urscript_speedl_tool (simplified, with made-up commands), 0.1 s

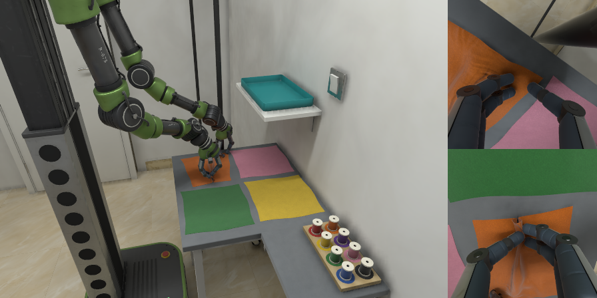R -81 741 1081, 0 100 0, -98 0 -21, 0, tips 0 -6 142, 12 8 144, -12 9 145. L -20 761 1291, -1 100 0, 77 1 64, 18, tips 0 16 144, 12 -21 146, -12 -17 146. Base. Camera 777, -2 50 87, 100 3 0

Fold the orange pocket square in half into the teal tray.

right: speedl(in_tool([0.000, 0.000, 0.000, 0.00, 0.00, 0.00]), a=5)
right: rq_move(255)
right: set_thumb([0.000, 0.000, 0.000])
right: set_index([0.000, 0.000, 0.000])
right: set_middle([0.000, 0.000, 0.000])
left: speedl(in_tool([0.000, 0.000, 0.000, 0.00, 0.00, 0.00]), a=5)
left: rq_move(230)
left: set_thumb([0.000, 0.039, 0.011])
left: set_index([0.000, -0.020, 0.008])
left: set_middle([0.000, -0.031, 0.006])
set_base([0.000, 0.000, 0.00])
